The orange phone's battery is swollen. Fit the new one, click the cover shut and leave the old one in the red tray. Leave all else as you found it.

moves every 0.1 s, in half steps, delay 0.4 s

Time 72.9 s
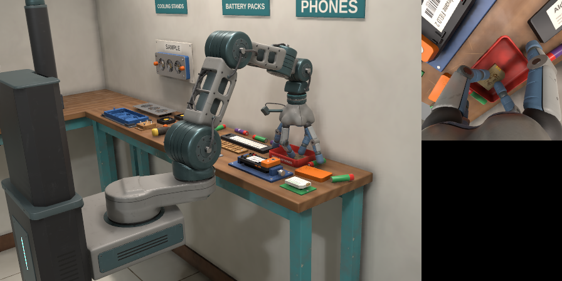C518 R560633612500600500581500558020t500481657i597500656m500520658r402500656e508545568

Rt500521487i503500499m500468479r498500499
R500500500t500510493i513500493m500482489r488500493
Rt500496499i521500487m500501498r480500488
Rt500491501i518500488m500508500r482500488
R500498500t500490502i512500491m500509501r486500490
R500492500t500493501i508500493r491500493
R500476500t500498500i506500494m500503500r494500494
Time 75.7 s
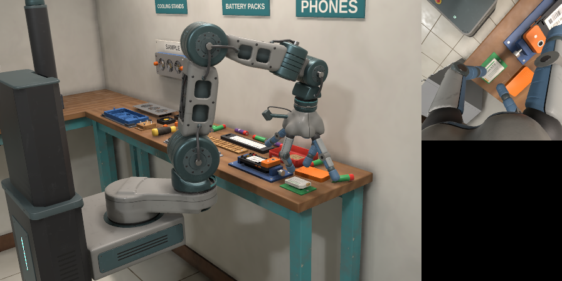C518 R552623558493599510581500558038t500472657i625500638m500528657r376500639e492536531

R498542504
R499536502
R499524502
R499512502
R500504500
hold
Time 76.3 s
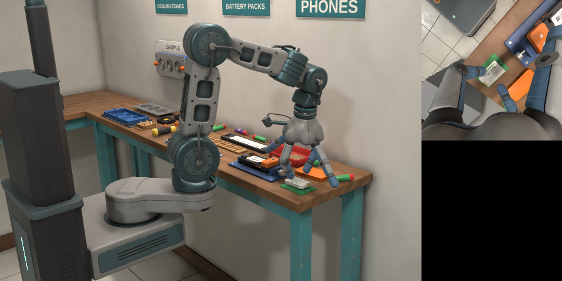C518 R552629558493599510581501558040t500471657i625500638m500530657r376500639e494537532

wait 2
Rt500505500m500496500
R500498500
Rt500505500m500496500
Rt500505500m500496500
Rt500505500m500496500
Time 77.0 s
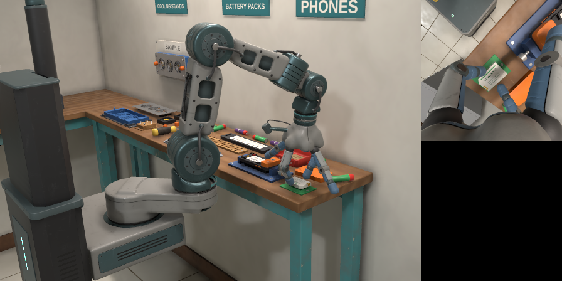C518 R552632559493599510581500558040t500471657i625500638m500530657r376500639e495537532

Rt500505500m500496500
Rt500505500m500496500
Rt500505500m500496500
Rt500505500m500496500
Rt500504498i499500501m500495498
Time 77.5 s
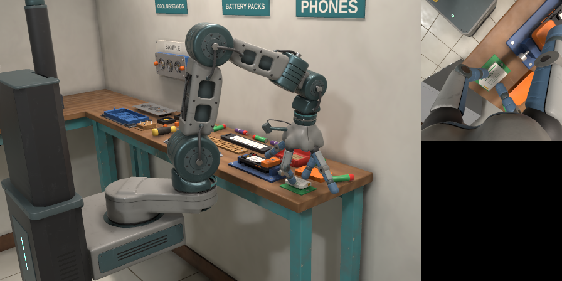C518 R552632559493599510581500558027t500479657i625500638m500524657r376500639e495537532

Rt500513493i497500503m500481490r502500502
Rt500521486i494500506m500468480r506500505
R500500500t500524484i493500506m500464476r507500506
R500496500i492500506r507500506
R500482500t500524485i493500506r507500505
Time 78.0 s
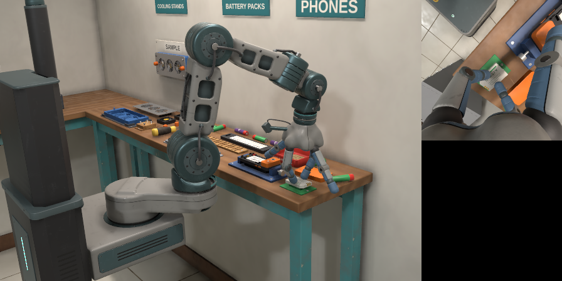C518 R552632558493599510581500558020t500483658i624500638m500522658r376500639e495537532

R500460500i493500505r507500505
R497444505500508500500i493500505r507500505
R492436512498522499500i494500504r507500505
R486448520497542501500i494500504r507500505
R482472529495562502500i495500503r504500503
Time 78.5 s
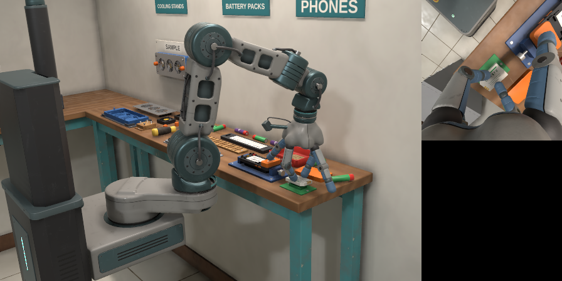C518 R552629558493599510581500558020t500483657i614500646m500522658r386500646e495537532

R478492536492576503500r501500500
R477498540493584501500r497500498
R476496542493586501500i498500501e475498521
R474496541493586501500
R474498541492586503500i498500501r498500499
